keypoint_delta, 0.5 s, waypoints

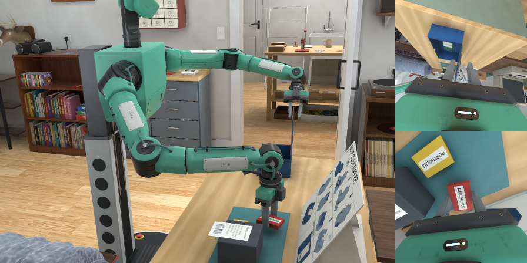R 201 683 1121, 1 100 0, 57 0 82, 49. L 422 549 1778, -19 75 -64, 97 3 -25, 30. Base. Camera 1563, -1 32 95, 100 4 0

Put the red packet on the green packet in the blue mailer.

R513444600511499512484499491 L500500501499499499499499499 B500500500
